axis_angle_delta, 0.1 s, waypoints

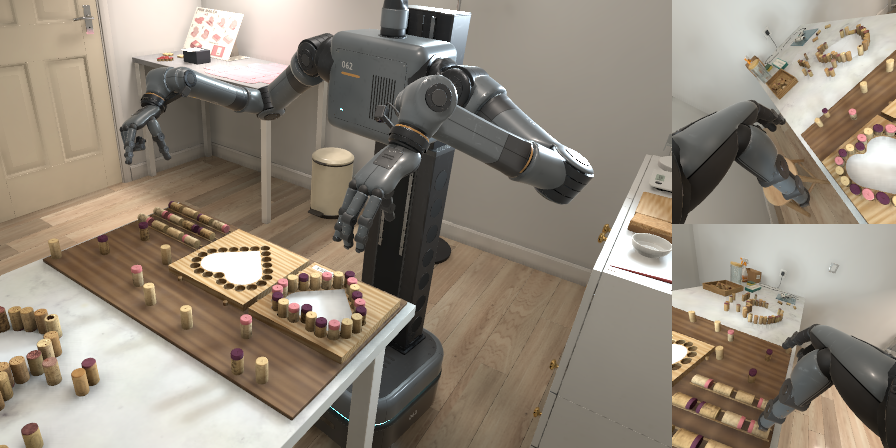R 515 -384 186, 12 38 -92, 98 8 16, 71, tips 17 -13 122, 29 105 124, 6 43 75, -13 40 67. L 511 328 282, 0 0 -100, -100 0 0, 96, tips 17 13 122, 29 -106 123, 6 -107 125, -18 -107 121. Base. Camera 1107 771 675, -67 -58 -47, -68 73 6

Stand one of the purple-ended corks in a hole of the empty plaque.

right position: -4.4 -1.6 0.6; rotation: 0.62 0.73 -0.29 15.3; gripper: 7.1; thumb: 0.0 0.0 0.0; index: 0.0 0.1 0.0; middle: 0.0 0.0 0.0; ring: 0.0 0.0 0.0
left position: -0.1 0.0 -0.1
base: 0.0 0.0 -0.1
